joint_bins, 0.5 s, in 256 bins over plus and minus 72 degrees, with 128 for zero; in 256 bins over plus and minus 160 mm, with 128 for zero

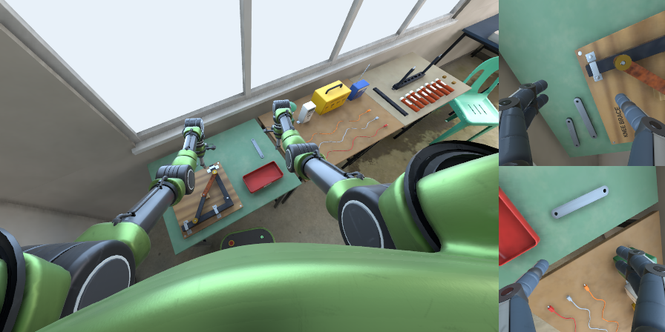R joints 5 38 43 -1 -108 -1, 655 -276 983, 22 -2 -97, 97 -6 22, 100, tips 0 -59 145, 12 58 147, -12 58 147. L joints -7 37 40 -1 -110 -2, 616 161 960, 11 -2 -99, -98 15 -11, 100, tips 0 59 146, 12 -58 147, -12 -58 147. Torso joints 843. Base. Camera 98 -12 1827, 43 -8 -90, -18 -98 0

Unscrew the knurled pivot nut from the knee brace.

126 108 159 153 124 168 117 128 142 128 128 114 128 128 114 128 122 122 137 109 129 98 124 128 115 128 128 140 128 128 140 128 128 128 128 128
